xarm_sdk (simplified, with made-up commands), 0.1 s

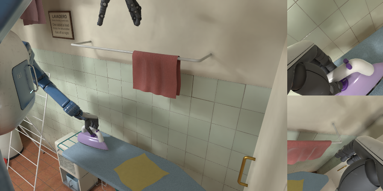R 602 56 1806, 0 0 -100, 100 0 0, 136, tips 21 -15 175, 30 148 177, 6 149 178, -18 150 173, -40 147 146. L 393 397 1017, 0 1 -100, -73 -69 0, 0, tips 22 -58 175, 29 -81 178, 6 -75 177, -18 -82 172, -39 -92 155. Camera 529 -881 1842, 18 90 -39, 98 -20 0
right.set_servo_cartesian([602.2, 56.4, 1806.1, -179.8, 0.1, 90.0])
right.set_gripper_position(850)
right.move_thumb(21.2, -15.5, 175.3)
right.move_index(29.9, 148.4, 177.0)
right.move_middle(5.6, 149.1, 178.0)
right.move_ring(-17.8, 149.7, 172.7)
right.move_little(-39.9, 147.0, 145.9)
left.set_servo_cartesian([393.0, 396.7, 1017.1, -179.9, 0.5, -46.6])
left.set_gripper_position(0)
left.move_thumb(21.8, -58.0, 174.8)
left.move_index(29.1, -81.5, 177.5)
left.move_middle(6.4, -75.0, 176.6)
left.move_ring(-17.5, -82.5, 171.6)
left.move_little(-39.3, -92.2, 155.0)

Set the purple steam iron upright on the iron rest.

right.set_servo_cartesian([601.4, 55.9, 1806.2, -179.9, 0.0, 90.0])
left.set_servo_cartesian([381.5, 410.2, 1046.9, -179.5, 0.6, -53.4])
left.move_thumb(24.2, -86.3, 162.2)
left.move_index(28.5, -62.7, 170.6)
left.move_middle(6.7, -69.4, 173.8)
left.move_ring(-17.2, -80.2, 170.6)
left.move_little(-38.4, -89.3, 154.5)
